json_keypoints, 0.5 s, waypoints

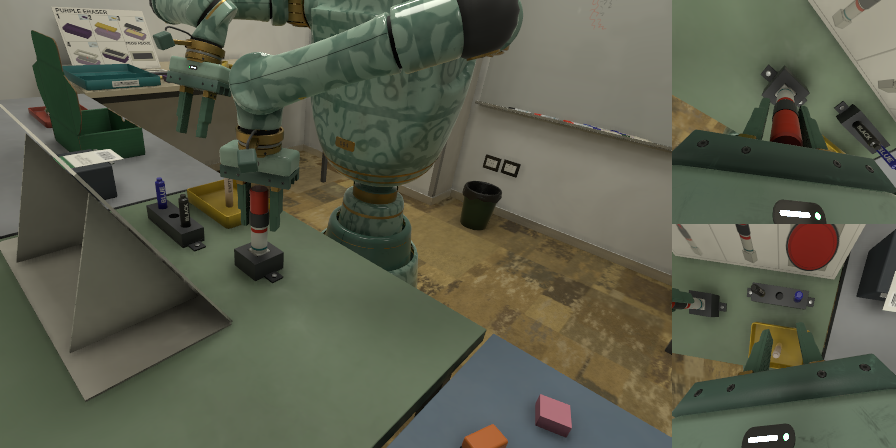R 492 -96 181, 33 10 -94, 34 -94 2, 34. L 515 136 94, -1 0 -100, 46 -89 0, 39. Base. Camera 883 601 420, -67 -56 -48, -67 73 9
{"right": {"points": [453.3, -108.1, 293.4, 483.3, -70.6, 180.1, 501.6, -121.9, 181.1]}, "left": {"points": [515.4, 135.9, 213.8, 528.3, 109.8, 93.7, 500.9, 162.1, 93.9]}, "base": [0.0, 0.0, 0.000]}

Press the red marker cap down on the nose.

{"right": {"points": [453.3, -108.0, 293.4, 483.3, -70.5, 180.1, 501.6, -121.8, 181.1]}, "left": {"points": [515.4, 136.0, 213.3, 544.2, 136.6, 93.1, 485.2, 134.8, 93.4]}, "base": [0.0, -0.1, 0.000]}
